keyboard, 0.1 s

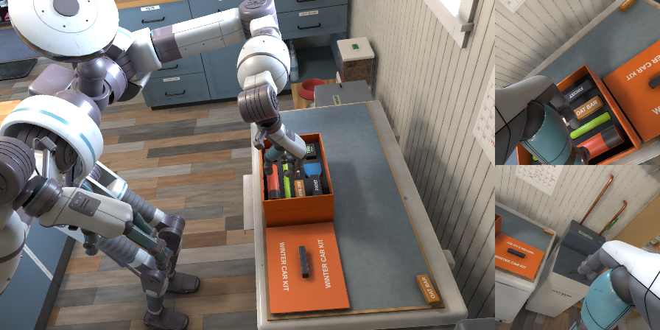R -300 600 427, 0 100 -1, 98 0 -19, 119, tips 21 -14 152, 30 130 154, 6 130 155. L -17 844 837, -35 93 10, -94 -34 -9, 20, tips 21 -30 153, 22 -86 155, 8 -54 91. Base. Camera 1018, -9 69 72, 99 13 0

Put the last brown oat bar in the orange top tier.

L> d16 r2 s13 k1 l1 middle 0 0 1
